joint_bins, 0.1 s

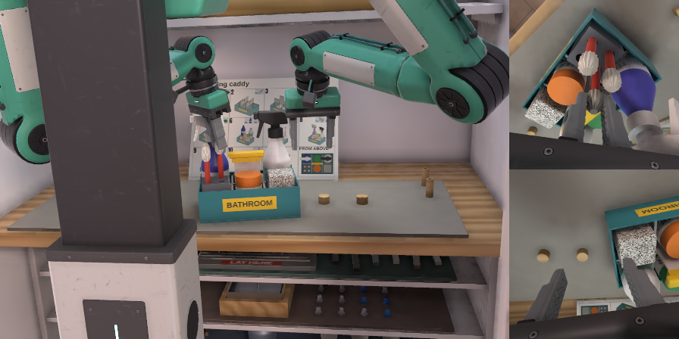R joints -2 39 -33 125 22 -85 35, 398 -231 982, 26 5 -96, -17 99 0, 64. L joints 6 3 -42 109 8 -99 -4, 412 -21 981, 13 -17 -98, 75 66 -1, 17. Torso joints 908. Base. Camera -858 -316 1287, 95 16 -28, 15 -99 -5

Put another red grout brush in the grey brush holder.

128 128 128 128 128 128 128 149 128 128 128 127 128 129 128 30 128 128 128 128
